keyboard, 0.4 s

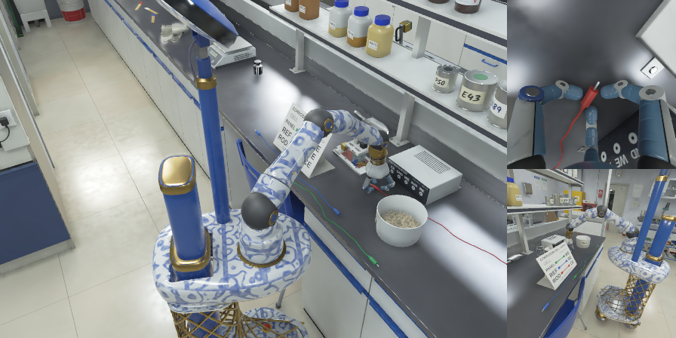R 440 1192 1340, 10 99 7, 84 -12 53, 31, tips 0 -23 131, 21 12 133, -21 12 133. Base. Camera 2022, -3 62 78, 100 5 0

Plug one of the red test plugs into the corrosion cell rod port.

> r19
